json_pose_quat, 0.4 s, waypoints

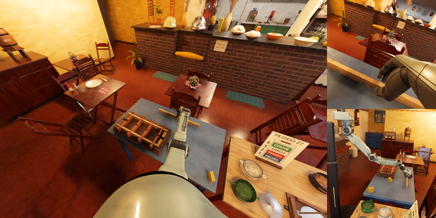R 803 -241 51, 18 25 -95, 81 -58 0, 26, tips 19 34 149, 30 79 150, 8 79 150, -14 48 80. Base. Head -7 46. Camera 110 -10 887, 69 -8 -72, -12 -99 0
{"arm": {"position": [0.803, -0.241, 0.051], "rotation": [0.071, -0.878, -0.451, -0.142], "gripper": 0.026, "thumb": [0.019, 0.034, 0.149], "index": [0.030, 0.079, 0.150], "middle": [0.008, 0.079, 0.150], "ring": [-0.014, 0.048, 0.080]}, "base": [0.000, 0.000, 0.000], "head": [-0.122, 0.803]}

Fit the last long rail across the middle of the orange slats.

{"arm": {"position": [0.803, -0.241, 0.040], "rotation": [0.071, -0.879, -0.451, -0.138], "middle": [0.008, 0.078, 0.150], "ring": [-0.014, 0.048, 0.079]}, "head": [-0.109, 0.807]}
